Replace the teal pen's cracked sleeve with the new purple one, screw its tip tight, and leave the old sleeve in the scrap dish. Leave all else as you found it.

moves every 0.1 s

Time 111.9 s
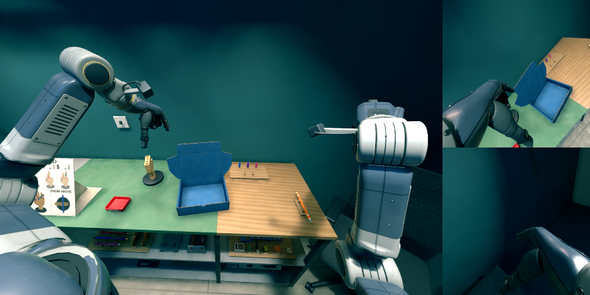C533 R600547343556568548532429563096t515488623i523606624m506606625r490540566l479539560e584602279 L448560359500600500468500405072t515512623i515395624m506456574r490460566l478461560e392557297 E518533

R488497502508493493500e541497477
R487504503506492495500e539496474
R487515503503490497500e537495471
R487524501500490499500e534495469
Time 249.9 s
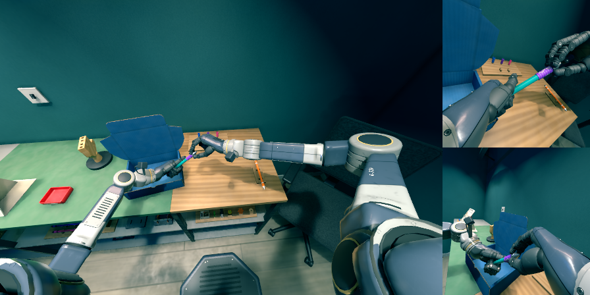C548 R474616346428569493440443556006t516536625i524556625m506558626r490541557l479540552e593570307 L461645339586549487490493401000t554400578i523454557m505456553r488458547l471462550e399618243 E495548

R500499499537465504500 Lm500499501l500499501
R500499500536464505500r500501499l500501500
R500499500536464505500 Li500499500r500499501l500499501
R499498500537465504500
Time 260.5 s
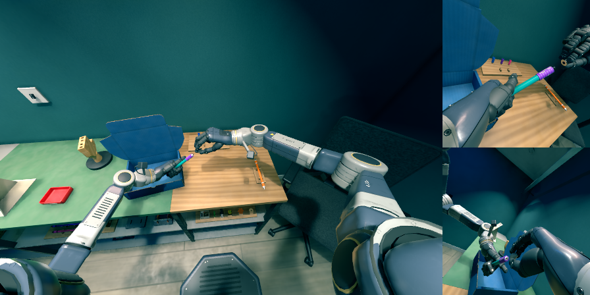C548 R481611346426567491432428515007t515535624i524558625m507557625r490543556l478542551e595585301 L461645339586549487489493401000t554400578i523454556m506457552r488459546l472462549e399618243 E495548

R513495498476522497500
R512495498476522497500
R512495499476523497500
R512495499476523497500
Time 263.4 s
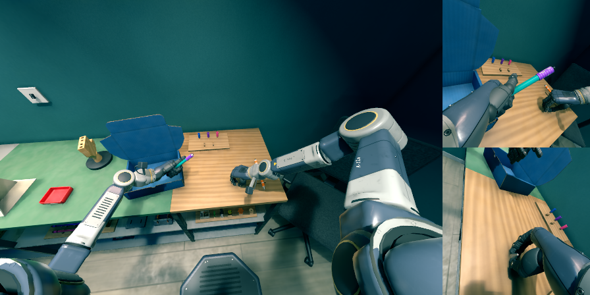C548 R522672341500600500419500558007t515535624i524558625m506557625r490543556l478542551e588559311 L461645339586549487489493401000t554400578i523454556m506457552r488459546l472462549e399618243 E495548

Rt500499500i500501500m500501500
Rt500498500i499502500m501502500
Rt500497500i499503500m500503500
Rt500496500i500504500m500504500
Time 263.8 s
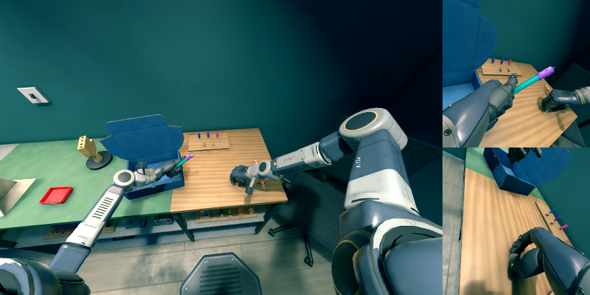C548 R522672341500600500419500558013t515532624i523561626m507560625r490543556l478542551e588559311 L461645339586549487489493401000t554400578i523454556m506457552r488459546l472462549e399618243 E495548

Rt500495500i500506500m500507500r500499504l500499504
Ri500504500m500505500l500499503
Rr500498507l501498506
Rr500499503l500500503
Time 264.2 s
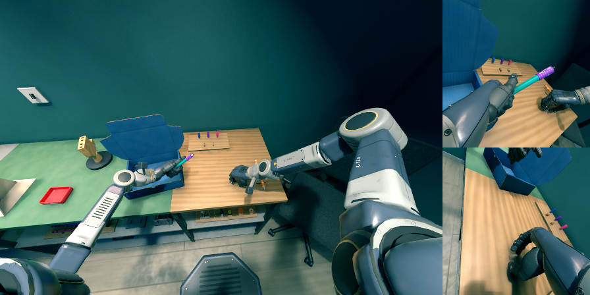C548 R522672341500600500419500558022t514528624i524565626m507565625r490541560l478540554e588559311 L461645339586549487489493401000t554400578i523454556m506457552r488459546l472462549e399618243 E495548

Rr500500502l500500503
Rr500500502l500500502
hold
Rr500500502
R500499499r500500502l501500501
R500494499
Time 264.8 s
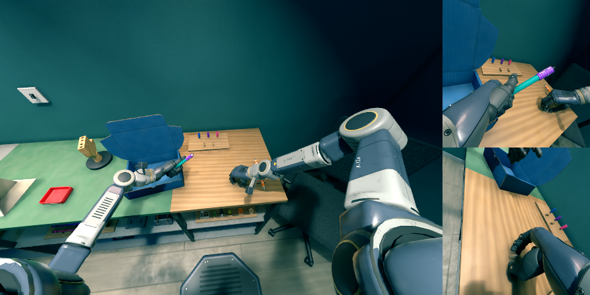C548 R522672341500600500419500558022t515528624i524565626m507565625r490541564l478540558e588559311 L461645339586549487489493401000t554400578i523454556m506457552r488459546l472462549e399618243 E495548

R500488499
R500483499l500499501
R500477499
R497469500500499503500
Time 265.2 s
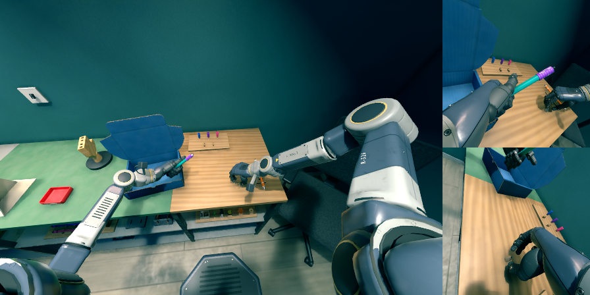C548 R522664341500600500419500558022t515528624i524565626m507565625r490541565l479539560e587551311 L461645339586549487489493401000t554400578i523454556m506457552r488459546l472462549e399618243 E495548

R494461501501497506500
R493454502501496509500
R490450502500496512500
R489449502500495513500
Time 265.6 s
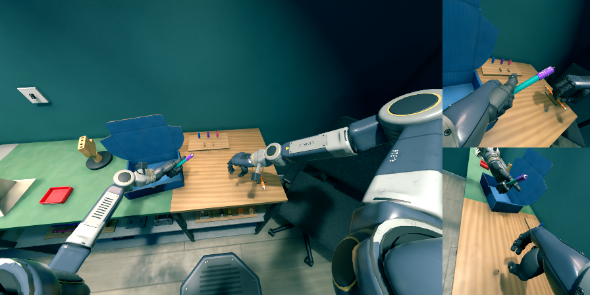C548 R518645342487599501417488554022t515528624i524565626m507565625r490541566l479539560e597544303 L461645339586549487489493401000t554400578i523454556m506457552r488459546l472462549e399618243 E495548

R488449502501495513500e525504479
R485450503501494514500
R481454503500494516500
R476462503500493517500
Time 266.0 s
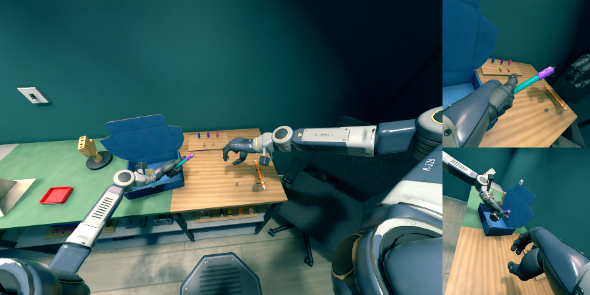C548 R511625344469595501416473547022t515528624i524565626m507565625r490541566l479539560e606547295 L461645339586549487489493401000t554400578i523454556m506457552r488459546l472462549e399618243 E495548

R472470503501493518500
R468479503501493518500
R466486502501493518500
R465491501501493518500
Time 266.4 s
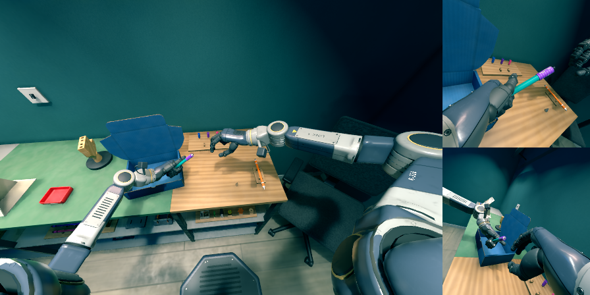C548 R497613345445584497422450537022t515528624i524565626m507565625r490541566l479539560e606565296 L461645339586549487489493401000t554400578i523454556m506457552r488459546l472462549e399618243 E495548

R466494501501494517500
R469497500501495514500
R473501499500496510500
R481505499500498505500
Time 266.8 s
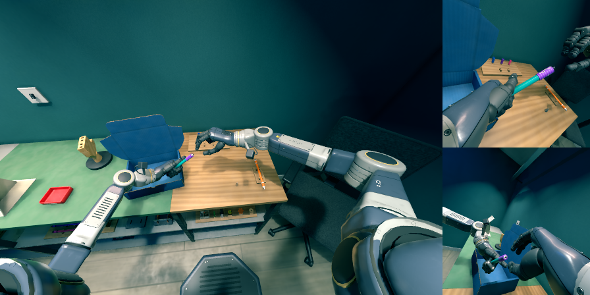C548 R481610346427568492433432530022t515528624i524565626m507565625r490541566l479539560e597583300 L461645339586549487489493401000t554400578i523454556m506457552r488459546l472462549e399618243 E495548

R489507498
R495504498
hold
hold
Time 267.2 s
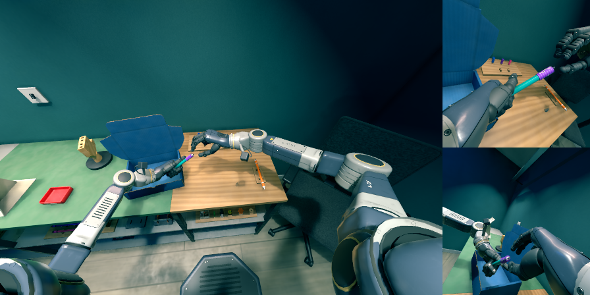C548 R478613346426567492434431529022t515528624i524565626m507565625r490541566l479539560e595586301 L461645339586549487489493401000t554400578i523454556m506457552r488459546l472462549e399618243 E495548

hold
hold
R497502498
R493506497501501501500
R489510497
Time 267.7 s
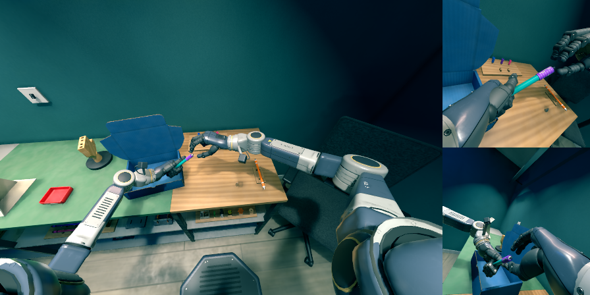C548 R476615346426567493435430529022t515528624i524565626m507565625r490541566l479539560e594587301 L461645339586549487489493401000t554400578i523454556m506457552r488459546l472462549e399618243 E495548

R487511497
R489510497
R492507498
R496503499
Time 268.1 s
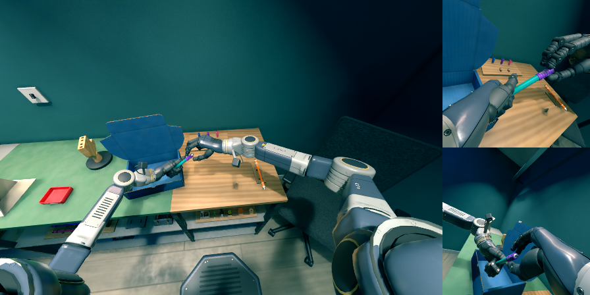C548 R471618345426567493435430529022t515528624i524565626m507565625r490541566l479539560e590591302 L462645339586549487489493401000t554400578i523454556m506457552r488459546l472462549e399618243 E495548

hold
hold
R501500498t500503500i500495500m500496500
R501500499500500499500t500504500i500494500m500495500
Ri500494500m500495500
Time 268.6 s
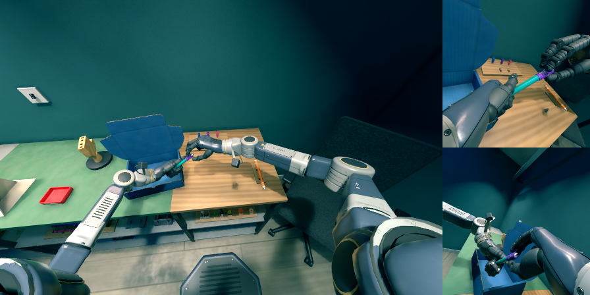C548 R471619345426567493434431529015t515531624i524560626m507561625r490541566l479539560e590591302 L461645339586549487489493401000t554400578i523454556m506457552r488459546l472462549e399618243 E495548

Rt500504501i500494500m500495500
Ri500494500m500495500
Rt500504500m500495500
Rt500502499i500497499m500499499
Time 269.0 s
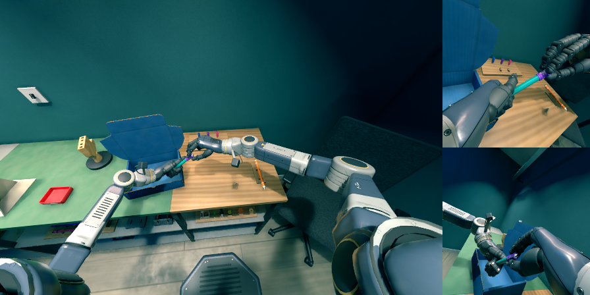C548 R471619345426567493434431529009t515533625i524556626m507557626r490541566l479539560e590591302 L462645339586549487489493401000t554400578i523454556m506457552r488459546l472462549e399618243 E495548

Rt501507498i499496499m500498499l500500499
Rt501511497i499494498m499496498r500500498l501500498
Rt502514496i498493497m499494497r500500497l501500497
hold
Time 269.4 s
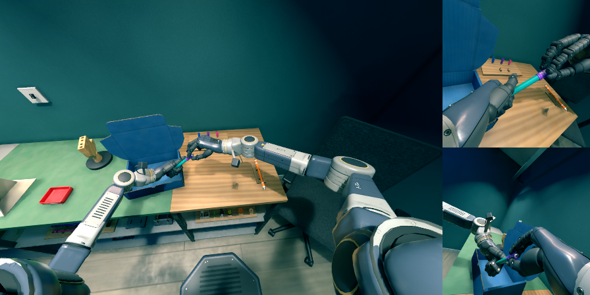C548 R471619345426567493434431529007t515535625i524555626m506557625r490541564l479539558e590591302 L462645339586549487489493401000t554400578i523454556m506457552r488459546l472462549e399618243 E495548

Ri498493497m500494497r500500497l501500497e500494503
Rr500500497e500487507 Li500499500m500499501r500499502l500499501
Rt501512496l501501498e500483508 Li500500501
Rr500500497l500500498e499482508 Lr500500502l500499501
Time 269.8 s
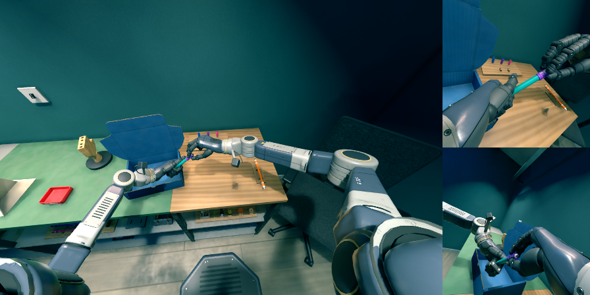C548 R471619345426567493434431529006t515535624i524555626m506557625r490540560l480539555e590586304 L461645339586550487489493401000t554400578i523454557m506457552r488459548l472461550e399618243 E495548

Re498482508 Li500500499r500499500
R500500498r500501497l500500498e497482508 Li500499498m499498500r500499498l499499498
R501499498499500500500e497483507
R502498499498502500500e499489504
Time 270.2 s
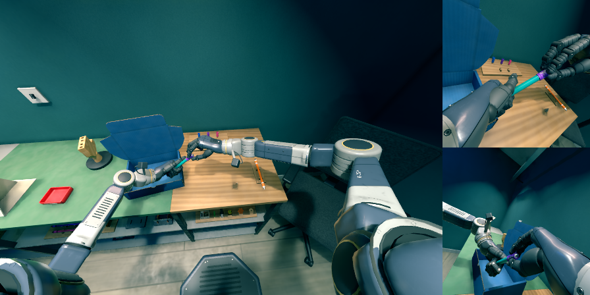C548 R471619345426567492434431530006t515535624i524555626m506557625r491541557l479539552e589578307 L462645339586549487489493401000t554400578i523454556m505457552r488459547l471461549e399618243 E495548

R504497499497503500500r499501499l500501499e503495500
R506495500495505499500
R506494500494506499500
R507494499494506499500r500501499l500501499
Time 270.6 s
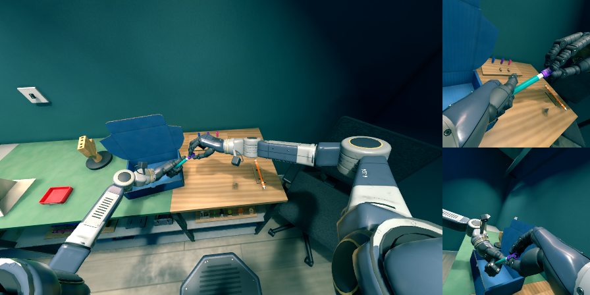C548 R473617345426567493436435541006t515535624i524555626m506557625r490542557l479540552e592575307 L461645339586550487489493401000t554400578i523454556m505457552r488459547l471461549e399618243 E495548

R507494500494506500500
R506494500493506500500
R506493499493506499500
R507494499494505499500 Li500500501m500499502r500500502l500499501
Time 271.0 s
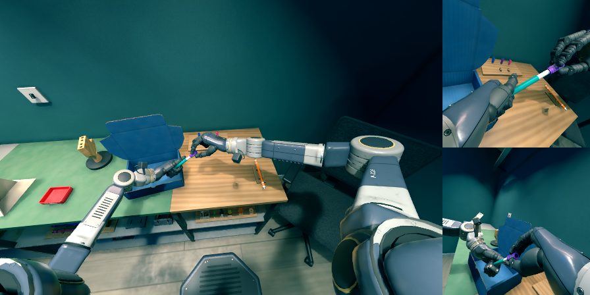C548 R476614345426567493440440553006t515535624i524555626m506557625r490543556l478541551e595573305 L461645339586550487489493401000t554400578i523454556m505457552r488459547l471461549e399618243 E495548

R507494500494506499500 Li500499499m500498501r500499499l500499499
R506494499494506499500
R506493499494506499500 Lm500498500
R507493500493506500500
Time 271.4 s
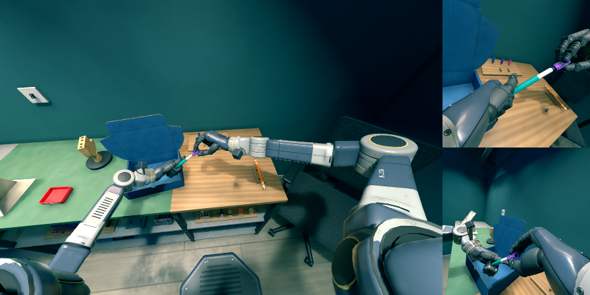C548 R479611346426567493445446564006t515535624i524555626m506557625r490543556l478541551e598570303 L461645339586549487489493401000t554400578i523454556m505457552r488459546l471461549e399618243 E495548

R507494499493506500500
R507494499493506499500
R507493500492507499500
R509491500490509499500
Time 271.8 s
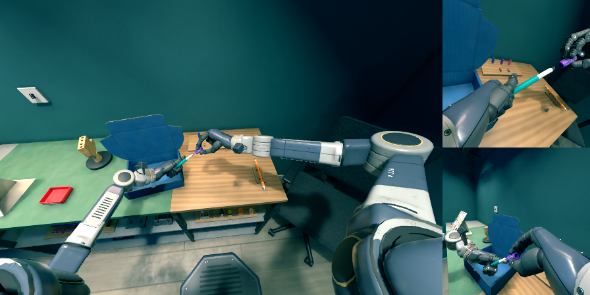C548 R482609346426567492452456576006t515535624i524555626m506557625r490543556l478541551e601567301 L461645339586549487489493401000t554400578i523454556m505457552r488459546l471461549e399618243 E495548

R512490500488512497500 L500499498
R518492501491514493500 L497497497
R523496502496514488500 L493494495
R526502504501512484500 L487489493
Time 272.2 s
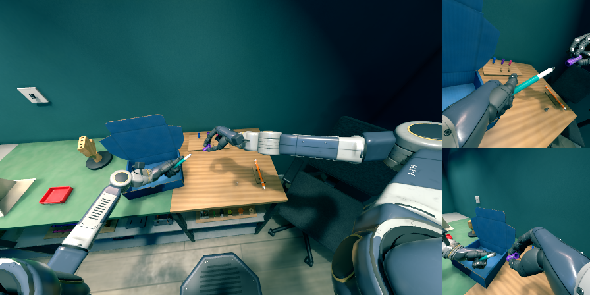C548 R491607347435576500465470589006t515535624i524555626m506557625r490543556l478541551e604558298 L459643338586549487489493401000t554400578i523454556m505457552r488459546l471461549e399618242 E495548

R527506504506509481500 L483486490
R528508504508508479500 L480485489
R528509504508509479500 L481485490
R527510505507509479500 L487489492e493493495
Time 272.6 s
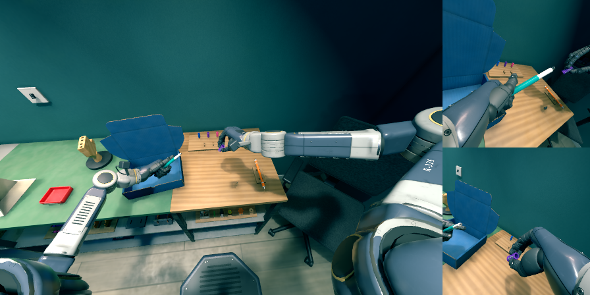C548 R504611350462591516468471590006t515535624i524555626m506557625r490543556l478541551e605548297 L451637334586550487490493401000t554400578i523454556m505457552r488459546l471461549e396616238 E495548

R526509505507508480500 L493493495
R523508504507507483500t500512496l500501500
R518506502505505486500 L499499499
R513504501503504490500
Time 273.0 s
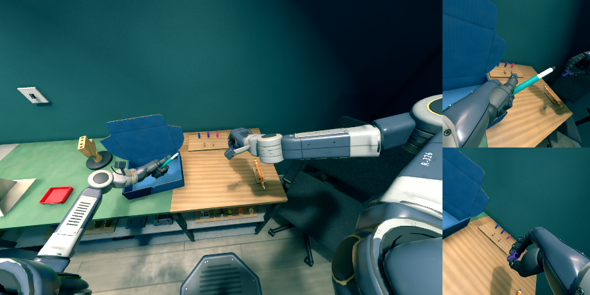C548 R515615352487596526470471591006t514535624i524555626m506557625r490543556l478542551e601543299 L449636333586549487489493401000t554400578i523454556m505457552r488459546l471461549e395615236 E495548

R507502500502502494500
R503500500
hold
hold
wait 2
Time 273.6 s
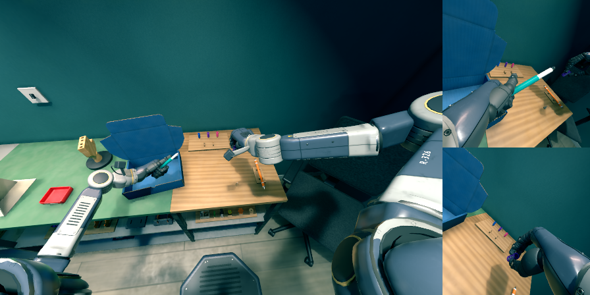C548 R516615353491596527470471591006t514535624i524555626m506557625r490543556l478542551e600542300 L449636334586549487489493401000t554400578i523454556m505457552r488459546l471461549e395615237 E495548

Re504514500
Re507523499
Re507519498
hold
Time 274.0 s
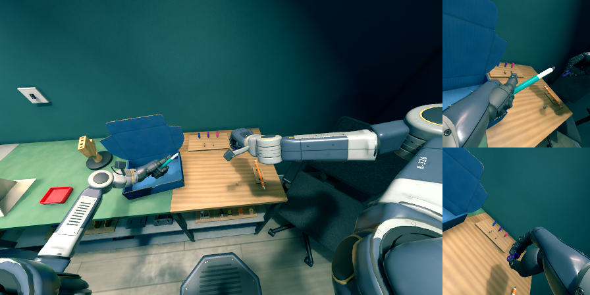C548 R516615353491596527470471591006t514535624i524555626m506557625r490543556l478542551e603549299 L449636334586549487489493401000t554400578i523454556m505457552r488459546l471461549e395615237 E495548

hold
hold
hold
B501502503
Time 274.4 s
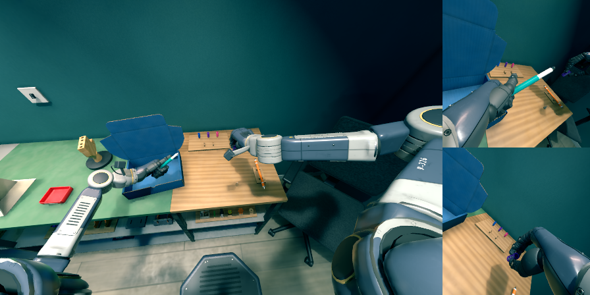C548 R516615353491596527470471591006t514535624i524555626m506557625r490543556l478542551e603549299 L449636334586549487489493401000t554400578i523454556m505457552r488459546l471461549e395615237 E495548

B502505512
R499500499 L500500499 B504510522
B507515532
B509520542
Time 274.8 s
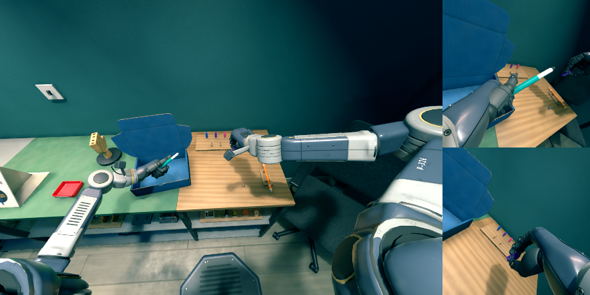C548 R516615353490596527470471591006t514535624i524555626m506557625r490543556l478542551e599549301 L449636334586550487489493401000t554400578i523454556m505457552r488459546l471461549e393615236 E495548

B510524551
B510527558
B511530564
B513533570
